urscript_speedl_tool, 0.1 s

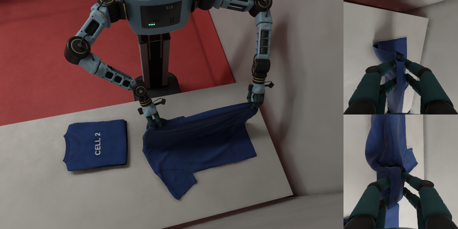R -20 1132 399, 37 75 -55, 12 -62 -78, 0, tips 18 -8 132, 19 7 133, -19 7 132, -19 -4 132. L 505 1132 521, 3 77 -64, 17 -63 -75, 0, tips 19 5 132, 19 -10 132, -19 0 129, -19 14 130. Base. Camera 1362, 5 93 38, 100 -5 0

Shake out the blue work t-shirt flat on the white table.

speedl(in_tool([-0.006, -0.123, 0.009, 0.08, 0.04, 0.00]), a=5) # right
rq_move(255) # right
set_thumb([0.000, 0.000, 0.000]) # right
set_index([0.000, 0.000, 0.000]) # right
set_middle([0.000, 0.000, 0.000]) # right
set_ring([0.000, 0.000, 0.000]) # right
speedl(in_tool([-0.001, -0.123, 0.010, 0.08, -0.01, -0.01]), a=5) # left
rq_move(255) # left
set_thumb([0.000, 0.000, 0.000]) # left
set_index([0.000, 0.000, 0.000]) # left
set_middle([0.000, 0.000, 0.000]) # left
set_ring([0.000, 0.000, 0.000]) # left
set_base([0.000, 0.000, 0.00])
